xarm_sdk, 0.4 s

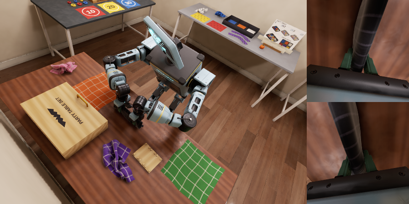R 539 -74 31, -1 -1 -100, 100 -2 -1, 29. L 542 71 31, 1 0 -100, -100 2 -1, 27. Base. Camera 1048 412 1005, -58 -29 -76, -63 75 19
right.set_servo_cartesian([538.8, -73.8, 30.5, -179.7, 0.5, 88.7])
right.set_gripper_position(225)
left.set_servo_cartesian([541.6, 70.5, 30.5, -179.6, -0.1, -91.1])
left.set_gripper_position(208)
base.move(0.0, 0.0, 0.0)

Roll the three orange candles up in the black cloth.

right.set_servo_cartesian([538.6, -73.3, 35.9, -180.0, 0.6, 88.2])
right.set_gripper_position(135)
left.set_servo_cartesian([541.6, 70.6, 36.3, -179.6, -0.2, -91.0])
left.set_gripper_position(138)
